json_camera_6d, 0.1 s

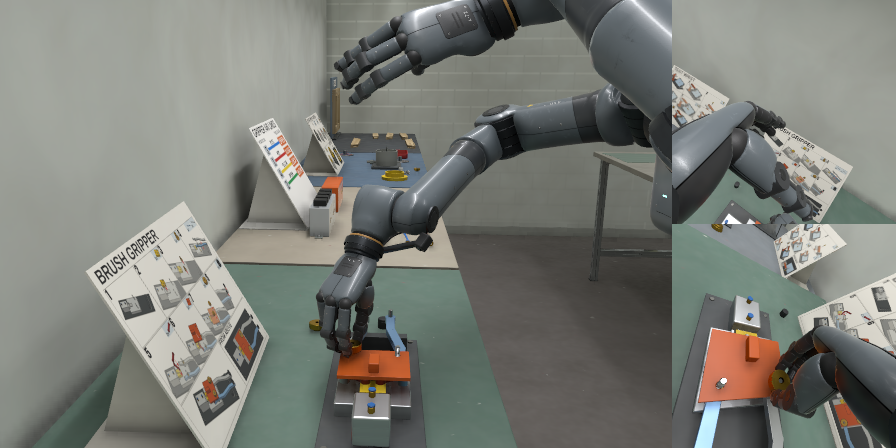R 22 186 1039, 1 97 25, -60 21 -77, 20, tips 15 27 123, 25 65 125, 6 61 124, -13 40 60. L 61 -194 827, -48 37 79, 80 -18 57, 96, tips 17 13 122, 29 -106 123, 6 -107 125, -18 -107 121. Base. Camera 505, 0 -97 -23
{"right": {"position": [0.022, 0.186, 1.039], "rotation": [0.802, 0.146, -0.580, -0.598, 0.207, -0.775], "gripper": 0.020, "thumb": [0.015, 0.027, 0.123], "index": [0.025, 0.065, 0.125], "middle": [0.006, 0.061, 0.124], "ring": [-0.013, 0.040, 0.060]}, "left": {"position": [0.061, -0.194, 0.827], "rotation": [-0.359, -0.909, 0.209, 0.798, -0.183, 0.574], "gripper": 0.096, "thumb": [0.017, 0.013, 0.122], "index": [0.029, -0.106, 0.123], "middle": [0.006, -0.107, 0.125], "ring": [-0.018, -0.107, 0.121]}, "base": [0.000, 0.000, 0.000]}

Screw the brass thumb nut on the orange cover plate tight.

{"right": {"position": [0.024, 0.187, 1.038], "rotation": [0.534, 0.200, -0.821, -0.845, 0.142, -0.515], "gripper": 0.005, "thumb": [0.019, 0.045, 0.118], "index": [0.024, 0.051, 0.121], "middle": [0.006, 0.054, 0.121], "ring": [-0.013, 0.041, 0.058]}, "left": {"position": [0.062, -0.194, 0.828], "rotation": [-0.359, -0.909, 0.210, 0.798, -0.183, 0.574], "gripper": 0.096, "thumb": [0.017, 0.013, 0.122], "index": [0.029, -0.106, 0.124], "middle": [0.006, -0.107, 0.125], "ring": [-0.018, -0.107, 0.121]}, "base": [0.000, 0.000, 0.000]}
